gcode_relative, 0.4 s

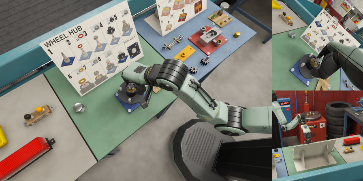R 683 95 142, -1 0 -100, 97 -24 -1, 31, tips 20 24 149, 18 95 150, 8 53 89, -14 48 80. Camera 555 319 709, 18 -35 -92, -87 -49 1

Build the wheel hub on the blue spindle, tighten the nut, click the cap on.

G91 G1 X-6.9 Y-7.3 Z0.0 A0.0 B0.0 C0.1 S27.6
M100 (index) 0.2 -5.3 -0.6
